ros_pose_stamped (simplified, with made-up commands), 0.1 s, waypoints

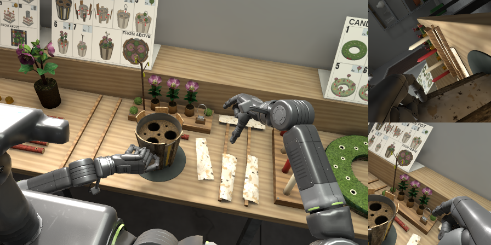R 436 -340 1177, 5 39 -92, 95 28 16, 69, tips 15 -10 124, 15 104 124, 6 43 74, -10 40 66, -21 39 60. L 428 -100 987, 95 -27 -15, 28 96 2, 29, tips 16 -18 107, 17 -78 108, 7 -45 63, -10 -43 56, -22 -42 51. Base. Camera -176 -280 1796, 68 8 -73, 17 -98 6
right_pose: {position: {x: 0.4359, y: -0.3401, z: 1.1772}, orientation: {x: -0.575, y: -0.793, z: -0.175, w: 0.098}}
right_gripper: {position: 0.0689}
right_thumb: {thumb_x: 0.0150, thumb_y: -0.0101, thumb_z: 0.1237}
right_index: {index_x: 0.0150, index_y: 0.1043, index_z: 0.1239}
right_middle: {middle_x: 0.0058, middle_y: 0.0434, middle_z: 0.0738}
right_ring: {ring_x: -0.0096, ring_y: 0.0404, ring_z: 0.0661}
right_little: {little_x: -0.0210, little_y: 0.0387, little_z: 0.0598}
left_pose: {position: {x: 0.4282, y: -0.1003, z: 0.9873}, orientation: {x: 0.113, y: 0.750, z: -0.085, w: 0.646}}
left_gripper: {position: 0.0288}
left_thumb: {thumb_x: 0.0165, thumb_y: -0.0178, thumb_z: 0.1072}
left_index: {index_x: 0.0172, index_y: -0.0783, index_z: 0.1081}
left_middle: {middle_x: 0.0068, middle_y: -0.0448, middle_z: 0.0631}
left_ring: {ring_x: -0.0100, ring_y: -0.0428, ring_z: 0.0558}
left_little: {little_x: -0.0216, little_y: -0.0416, little_z: 0.0505}
base: {forward: 0.0000, left: 0.0000, turn_left: 0.000}

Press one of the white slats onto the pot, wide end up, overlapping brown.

right_pose: {position: {x: 0.4355, y: -0.3402, z: 1.1773}, orientation: {x: -0.575, y: -0.793, z: -0.175, w: 0.099}}
right_gripper: {position: 0.0716}
right_thumb: {thumb_x: 0.0150, thumb_y: -0.0122, thumb_z: 0.1231}
right_index: {index_x: 0.0149, index_y: 0.1059, index_z: 0.1241}
right_middle: {middle_x: 0.0058, middle_y: 0.0434, middle_z: 0.0739}
right_ring: {ring_x: -0.0096, ring_y: 0.0405, ring_z: 0.0655}
right_little: {little_x: -0.0208, little_y: 0.0386, little_z: 0.0599}
left_pose: {position: {x: 0.4290, y: -0.1002, z: 0.9877}, orientation: {x: 0.115, y: 0.752, z: -0.085, w: 0.644}}
left_gripper: {position: 0.0270}
left_thumb: {thumb_x: 0.0160, thumb_y: -0.0198, thumb_z: 0.1070}
left_index: {index_x: 0.0175, index_y: -0.0766, index_z: 0.1078}
left_middle: {middle_x: 0.0067, middle_y: -0.0448, middle_z: 0.0640}
left_ring: {ring_x: -0.0102, ring_y: -0.0429, ring_z: 0.0556}
left_little: {little_x: -0.0219, little_y: -0.0416, little_z: 0.0515}
base: {forward: -0.0002, left: -0.0005, turn_left: 0.000}
